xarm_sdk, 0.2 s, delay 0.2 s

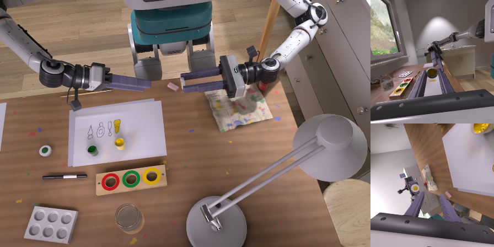R 368 -142 883, 0 90 -44, -45 -40 -80, 51. L 398 -14 906, 0 -100 0, -100 0 0, 35. Base. Camera 924 -100 1629, -47 7 -88, 17 98 -1
right.set_servo_cartesian([368.0, -141.6, 882.8, -119.0, 23.8, -12.7])
right.set_gripper_position(338)
left.set_servo_cartesian([397.6, -13.6, 905.6, -164.8, -89.8, -105.1])
left.set_gripper_position(235)
base.move(0.0, 0.0, 0.0)

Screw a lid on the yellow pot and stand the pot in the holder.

right.set_servo_cartesian([386.5, -101.4, 898.5, -104.8, 13.8, -4.1])
left.set_servo_cartesian([398.6, -26.3, 910.6, -96.3, -89.8, -173.6])
left.set_gripper_position(167)
base.move(-0.2, 0.0, 0.0)
